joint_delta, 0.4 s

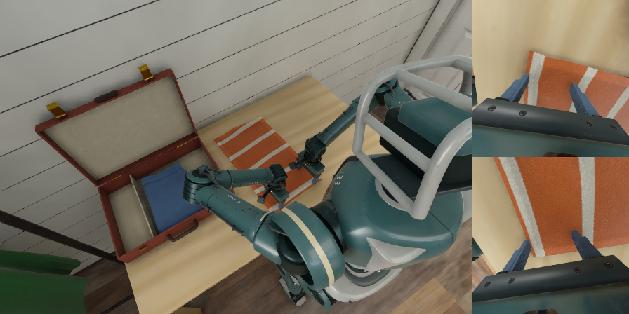R joints 80 28 -119 113 67 -64 -1, 329 -91 30, 0 0 -100, 100 9 0, 81. L joints 82 26 -123 117 -115 62 13, 312 94 29, 1 1 -100, 100 8 1, 81. Torso joints 461. Base. Camera -14 360 1006, 51 -20 -84, -49 -87 -9

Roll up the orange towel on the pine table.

R480492493479483512498500 L479494493479481489502500 B500500500
